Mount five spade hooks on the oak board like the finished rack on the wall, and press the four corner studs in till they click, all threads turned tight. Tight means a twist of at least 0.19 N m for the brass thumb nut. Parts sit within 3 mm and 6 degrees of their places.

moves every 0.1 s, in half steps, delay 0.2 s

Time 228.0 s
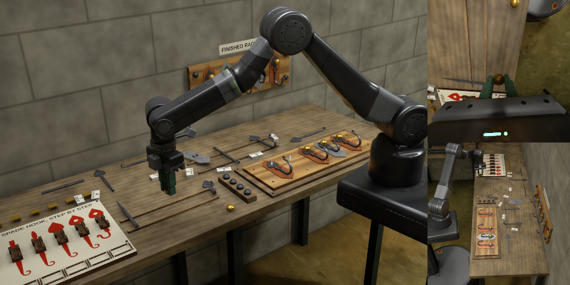C525 R462662523499600500573501432024e541549520

R601498590501444498500
R602500588501444498500
R601500590501446498500
R603498591502446501500
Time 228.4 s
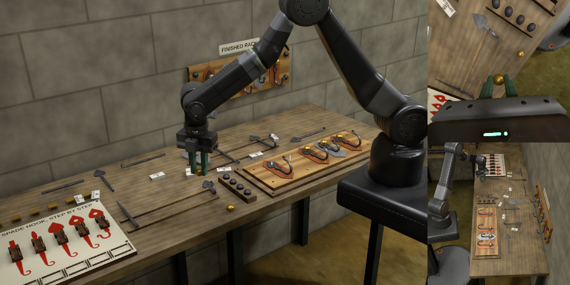C525 R483661542499600499594500467024e552539530

R603498591502444501500
R602498588501444498500
R599500589501444498500
R601504590500444500500
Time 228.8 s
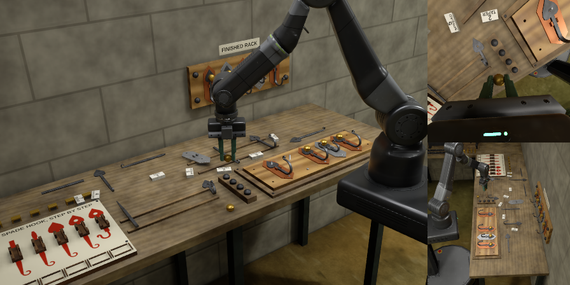C525 R505661562499600499600501508024e563532540

R601512590502446501500
R597530585503446499500
R587548578501446498500
R562564557501460498500
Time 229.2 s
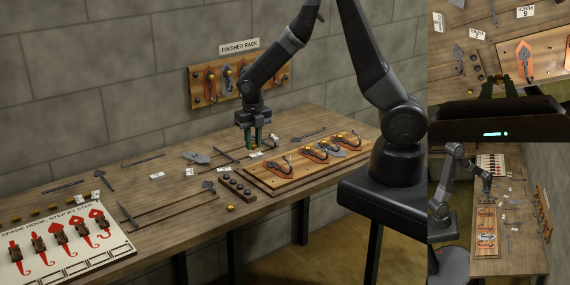C525 R526663581499600499588501547024e569529551

R538570535502476501500
R517556514502488501500
R507536504
R503516499
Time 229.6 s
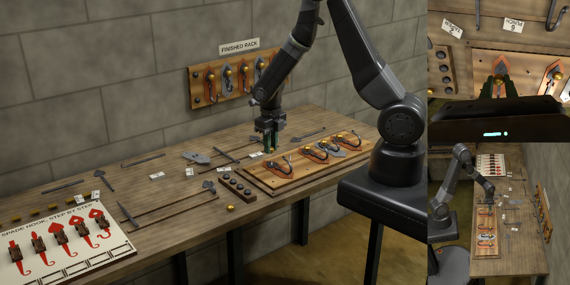C525 R538677592500600499573501568024e563536561

R501504498500500500500
hold
hold
hold
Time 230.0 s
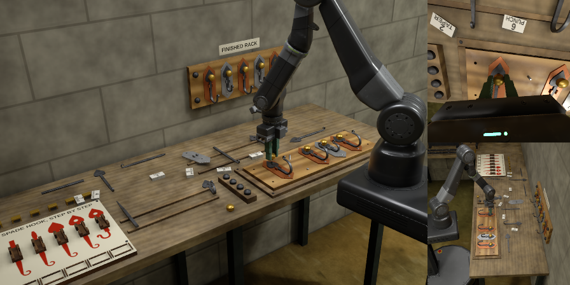C525 R538680592500600500573501569024e561537562

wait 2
R500500500
R500502500
R501506498
R503508499
R503508499
